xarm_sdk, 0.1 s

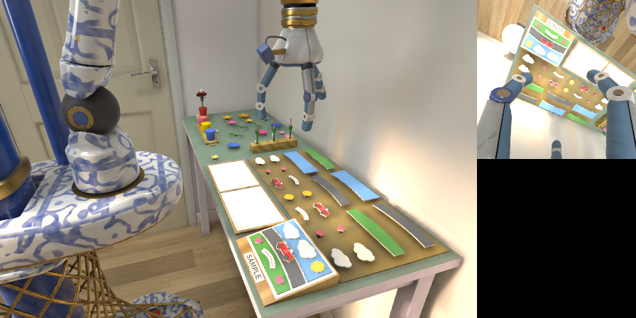R 443 -175 303, 0 0 -100, 0 100 0, 128, tips 0 -50 153, 52 30 151, -92 53 132. Base. Camera 191 -660 470, 25 86 -44, 96 -29 -3
arm.set_servo_cartesian([443.1, -174.5, 303.3, 180.0, 0.0, 180.0])
arm.set_gripper_position(766)
arm.move_thumb(0.0, -49.9, 153.1)
arm.move_index(51.8, 29.5, 150.8)
arm.move_middle(-92.2, 53.2, 131.7)
base.move(0.0, 0.0, 0.0)

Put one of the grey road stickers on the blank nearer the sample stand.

arm.set_gripper_position(639)
arm.move_thumb(0.0, -19.9, 150.1)
arm.move_index(43.8, 24.5, 149.8)
arm.move_middle(-97.5, 56.3, 126.1)
base.move(-0.1, -0.1, 0.0)
